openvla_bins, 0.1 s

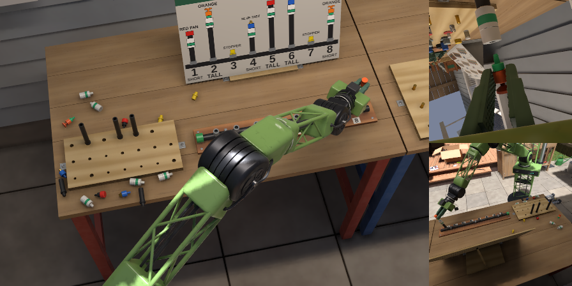R 461 -185 1906, 58 -46 67, -78 -53 32, 15. Base. Camera 1736, -1 -50 -87

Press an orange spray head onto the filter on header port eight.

128 128 128 128 128 128 0 128 128 128
